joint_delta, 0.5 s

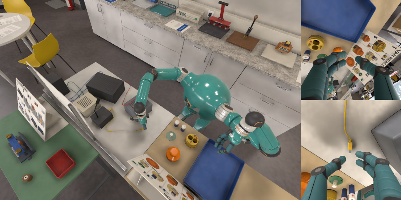R joints 143 42 -103 62 129 -89 161, 588 -53 930, -13 7 -99, -43 -90 -1, 23, tips 0 -21 145, 12 19 147, -12 19 147. L joints 147 107 -57 109 -70 115 79, 402 378 1159, 47 0 -88, 69 62 37, 20, tips 0 19 146, 12 -18 146, -12 -18 146. Torso joints 328. Base. Camera 864 373 1931, -35 -48 -81, -83 56 3

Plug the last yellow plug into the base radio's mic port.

R463497493494485537530501t500500500i500500500m500500500 L500500500500500500500501t500500499i500500500m500500500
